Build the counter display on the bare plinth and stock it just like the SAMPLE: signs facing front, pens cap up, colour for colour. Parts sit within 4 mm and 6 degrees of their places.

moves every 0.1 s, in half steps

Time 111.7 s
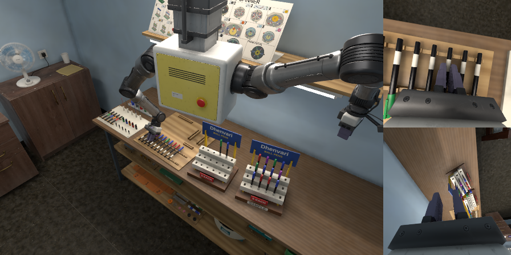C539 R652662436500600500426500432024e606563393 L426786568463582456424500565009e410678562

L500500500500500500497
hold
hold
L500498500
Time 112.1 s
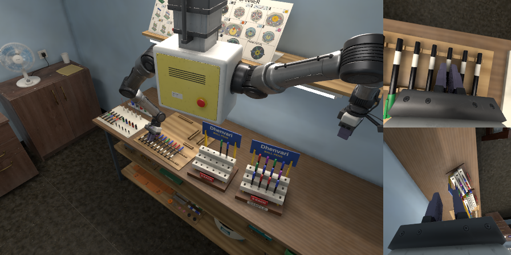C539 R652662436500600500426500432024e606563393 L426786568463582456424500565009e410678562

L500484500
L503464496502500499500
L516446487506500495500
L536438474512500489500
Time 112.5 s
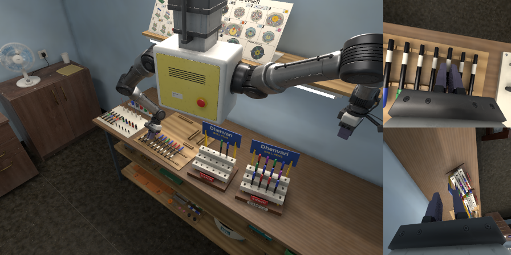C539 R652662436500600500426500432024e606563393 L427779567464583458424500565009e405673563

L561446457519500484500
L579460443524502476500
L588468436527502474500
L587468437527500474500
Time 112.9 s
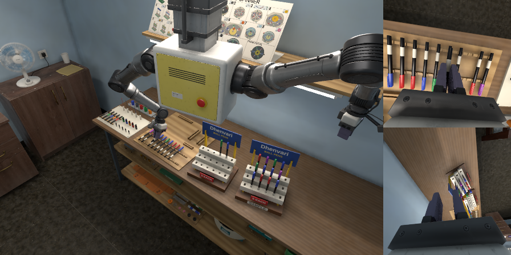C539 R652662436500600500426500432024e606563393 L442770556477594473425500566009e397667560

L588466439527500474500
L588466439527502474500
L588466440527502474500
L588466440527500474500e509532466
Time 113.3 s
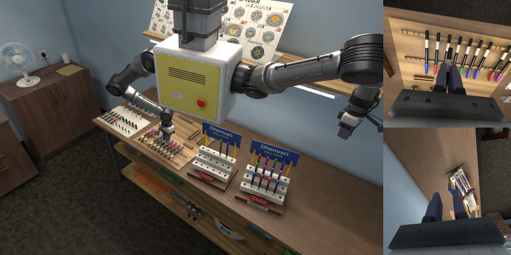C539 R652662436500600500426500432024e606563393 L461762543495600493425501567009e396671554

L588466439527500474500
L588466439527502474500
L588466439527502474500
L588466440529502474500
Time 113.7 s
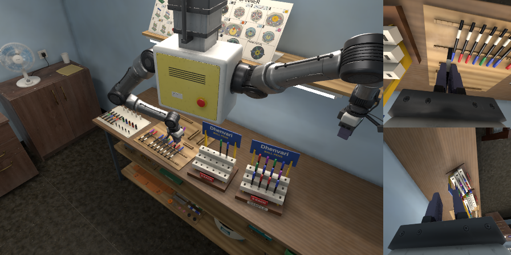C539 R652662436500600500426500432024e606563393 L480755530513598513426501567009e400680543

L588466443529502474500e533552438
L585468447529502474500e540550438
L586472453529500474500e542546438
L585476456527500474500e546542437
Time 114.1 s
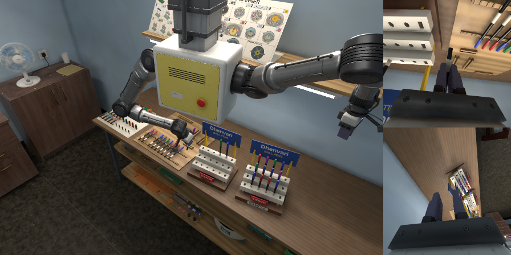C539 R652662436500600500426500432024e606563393 L498748519532589533427501568009e408691530

L582478459527502474500e549538443
L583480464529502474500e549534447
L581484465529502474500e553532450
L581484469527502474500e557528457
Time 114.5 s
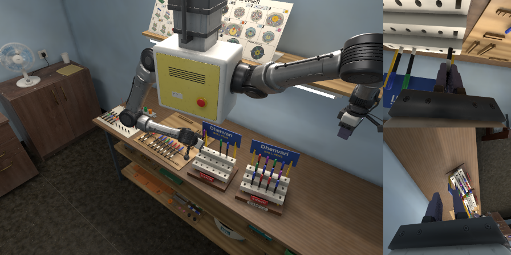C539 R652662436500600500426500432024e606563393 L516744510547573549427500569009e419698518

L582488484526502477500e561528470
L581496500521502480500e564524485
L557508509512500489500e547516496
L528518510
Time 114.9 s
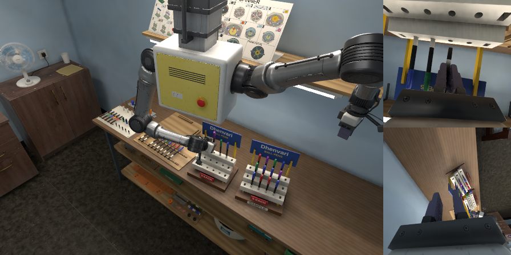C539 R652662436500600500426500432024e606563393 L531743509557558559428500569009e431703514

L508516507500500500500
L503508505
L501504502
hold
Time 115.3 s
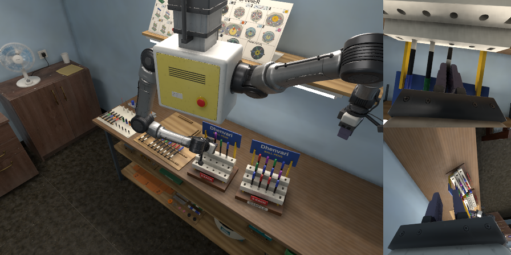C539 R652662436500600500426500432024e606563393 L533746510557557559428500569009e433704514

hold
hold
hold
L497510499
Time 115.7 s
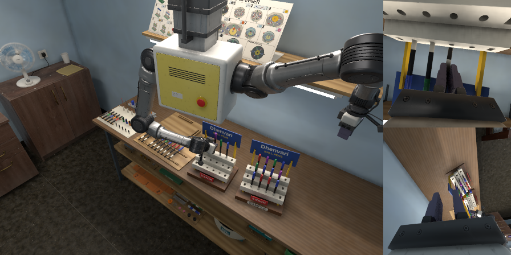C539 R652662436500600500426500432024e606563393 L533746510557558559428500569009e433704514

L497520499
L500528500
L500530500
L500526500
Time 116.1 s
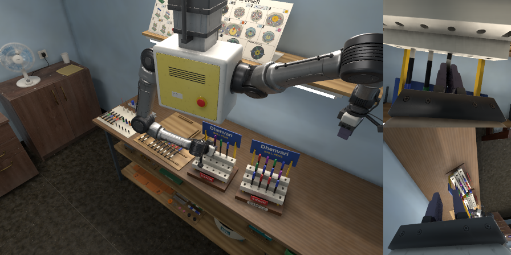C539 R652662436500600500426500432024e606563393 L532751510557558559428500569009e433704514

L500520500
L500512500
L500508500500500500504
hold
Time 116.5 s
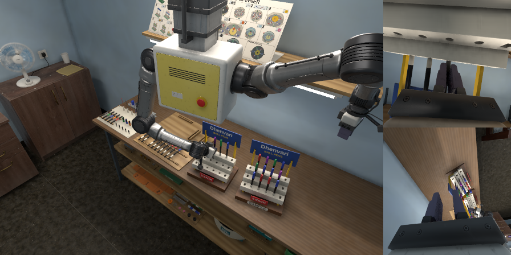C539 R652662436500600500426500432024e606563393 L532754510557557559428500569009e434704514

hold
hold
hold
hold
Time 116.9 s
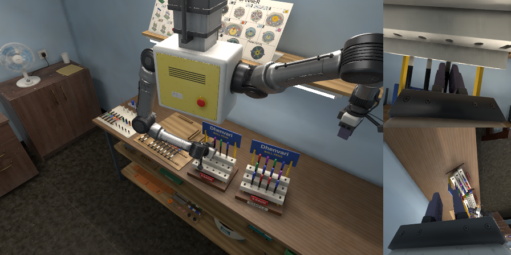C539 R652662436500600500426500432024e606563393 L532754510556558559428500569013e434704514

L499500498500500500509
L489496488
L475488474
L454482463496500502500e464490492
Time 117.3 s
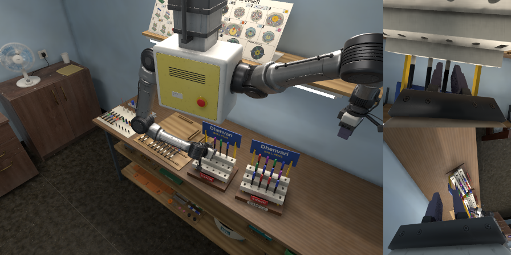C539 R652662436500600500426500432024e606563393 L530753508557558559428500569022e432704512

L439478462492500506500e452484494
L436486486483500515500e448482504
L441496513476500524500e452480521
L446500530473498526500e459482533
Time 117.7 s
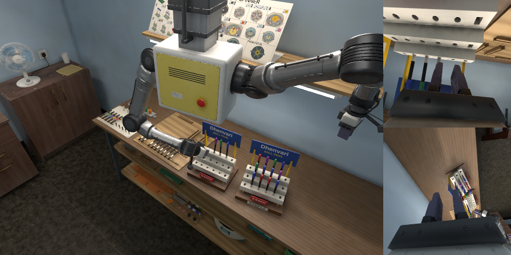C539 R652662436500600500426500432024e606563393 L517750504550569552428500569022e422700514

L446500530473498526500e462480536
L444500527473498526500e466480538
L445500529473498526500e468480542
L445502529473500526500
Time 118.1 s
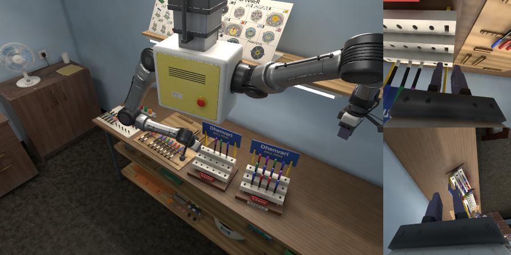C539 R652662436500600500426500432024e606563393 L506750510535587536427501568022e414696522

L445506529473500526500
L447510528471498526500
L448514530471498526500
L449518531473498526500
